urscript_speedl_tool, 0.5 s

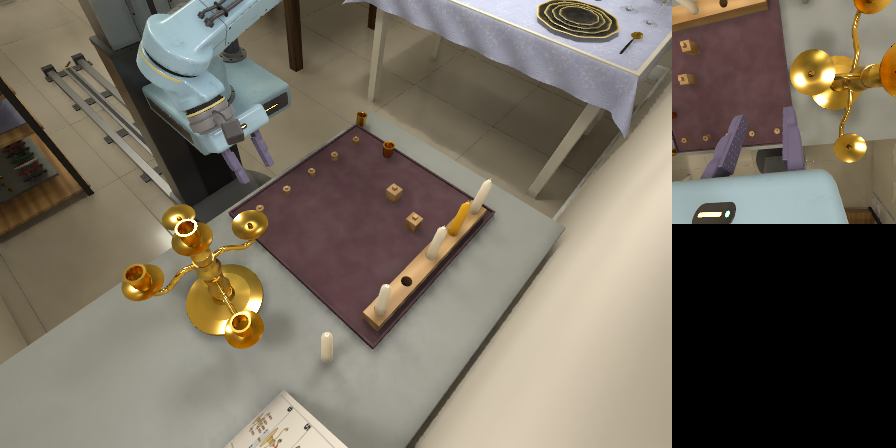R -141 443 410, 39 85 -35, -66 -1 -75, 42. Camera 684, 2 82 58, 100 -2 0

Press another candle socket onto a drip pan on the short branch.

speedl(in_tool([-0.028, -0.218, 0.097, 0.38, 0.00, -0.60]), a=5)
rq_move(105)
